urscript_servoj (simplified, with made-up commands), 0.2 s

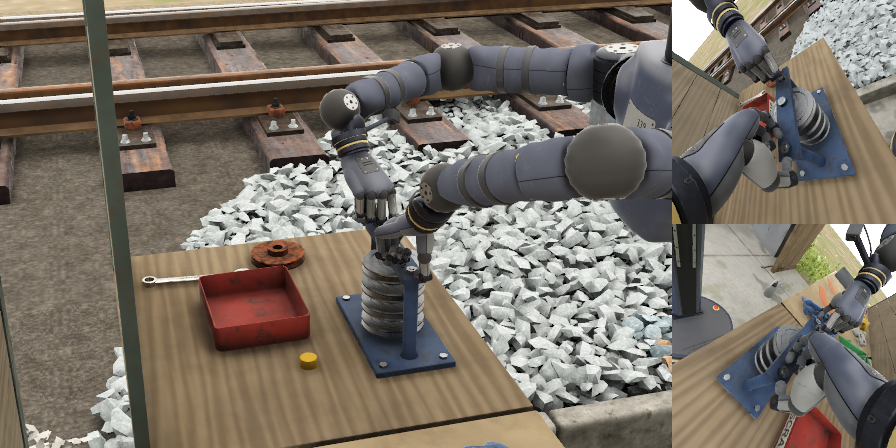R joints 85 34 -89 77 123 -78 -78, 533 -104 167, 0 0 -100, -45 90 0, 19, tips 17 23 106, 17 70 108, 6 44 74, -10 40 66, -21 39 60. L joints 113 39 -126 110 101 -28 -1, 500 82 167, 0 0 -100, -45 89 0, 19, tips 17 -23 106, 17 -70 108, 7 -43 74, -10 -40 66, -22 -39 59. Torso joints 719. Base. Camera 714 1505 929, -6 -90 -42, -100 7 -1
right: servoj([1.4859, 0.5877, -1.5502, 1.3500, 2.1386, -1.3550, -1.3540])
right: rq_move(205)
right: set_thumb([0.017, 0.023, 0.106])
right: set_index([0.017, 0.070, 0.108])
right: set_middle([0.006, 0.044, 0.074])
right: set_ring([-0.010, 0.040, 0.066])
right: set_little([-0.021, 0.039, 0.060])
left: servoj([1.9698, 0.6891, -2.2034, 1.9203, 1.7651, -0.4839, -0.0242])
left: rq_move(205)
left: set_thumb([0.017, -0.023, 0.106])
left: set_index([0.017, -0.070, 0.108])
left: set_middle([0.007, -0.043, 0.074])
left: set_ring([-0.010, -0.040, 0.066])
left: set_little([-0.022, -0.039, 0.059])
set_torso([0.719])
set_base([0.000, 0.000, 0.0000])

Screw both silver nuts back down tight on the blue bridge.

right: servoj([1.4875, 0.5143, -1.5450, 1.2527, 2.1544, -1.4991, -1.5399])
right: set_middle([0.006, 0.044, 0.073])
right: set_little([-0.022, 0.039, 0.059])
left: servoj([2.0215, 0.6701, -2.2570, 1.9917, 1.4310, -0.4751, 0.5025])
left: rq_move(204)
left: set_index([0.018, -0.071, 0.108])
left: set_little([-0.021, -0.039, 0.059])
set_torso([0.718])
set_base([0.000, 0.000, 0.0002])
